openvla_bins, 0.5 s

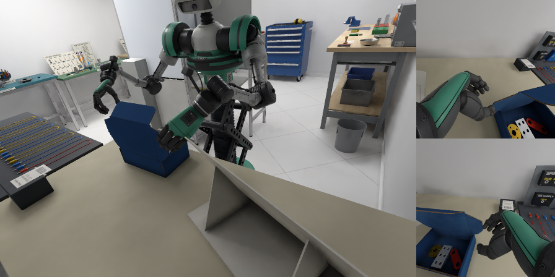R -414 -135 927, 55 83 -1, -63 41 -66, 40, tips 15 21 124, 21 75 126, 4 76 125, -13 75 122, -27 76 109. L -127 -6 674, -49 45 75, 53 -53 67, 37, tips 15 -21 124, 21 -72 126, 4 -72 125, -13 -73 122, -28 -75 109. Base. Camera 1333, -11 -85 -51

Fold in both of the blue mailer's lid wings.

104 161 92 132 123 98 97 128 129 128 128 125 128 127 122 128 128 128 128 128 127 128 128 128 128 128 128 128 96 128 128 128 128 128 128 128 128 128 128 128 128 128 128 128 128 128 128
